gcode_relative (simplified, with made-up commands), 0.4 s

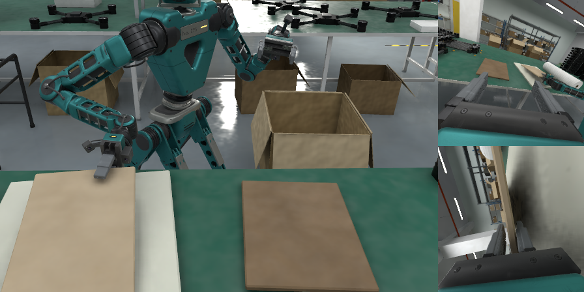R 220 -564 76, 44 -88 -17, -12 13 -98, 25. L 362 84 244, 38 -92 -7, -91 -39 13, 94. Camera 886 -1087 635, -46 73 -50, 84 54 1

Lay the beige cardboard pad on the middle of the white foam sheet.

T1 G91 G1 X1.9 Y-3.1 Z-2.9 A10.7 B9.4 C0.3 S55.6
